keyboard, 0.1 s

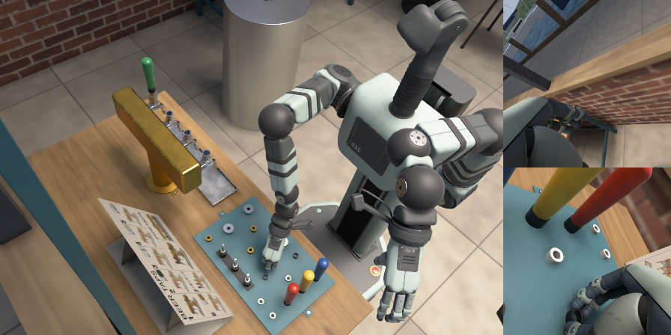R 150 1225 513, -1 100 1, -35 1 -94, 11, tips 12 26 104, 20 49 105, 5 51 105, -8 34 54. L 274 695 247, -1 100 0, 8 0 100, 81, tips 13 10 103, 18 -89 104, 3 -89 105, -11 -90 102. Base. Camera 1237, 5 81 58, 100 -7 0

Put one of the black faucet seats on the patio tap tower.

R> r1 x11 middle 0 -1 -1
